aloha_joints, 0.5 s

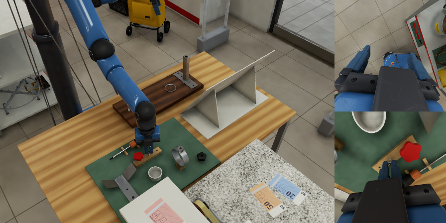R joints 62 36 46 0 -81 29, 337 -703 49, 0 0 -100, -100 2 0, 10. L joints 0 3 118 0 -105 -7, 485 215 183, 26 0 -97, -12 -99 -3, 94. Torso joints 817. Base. Camera 316 -1479 1073, 9 69 -72, 99 -14 -1
[0.000, 0.048, 2.052, 0.000, -1.841, -0.122, 1.00, 1.086, 0.623, 0.796, 0.002, -1.417, 0.504, 0.10, 0.817, 0.000, 0.000, 0.000]

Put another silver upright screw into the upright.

[0.000, 0.049, 2.052, 0.000, -1.841, -0.122, 1.00, 0.964, 0.428, 1.302, 0.003, -1.731, 0.139, 0.08, 0.817, 0.000, 0.000, 0.000]
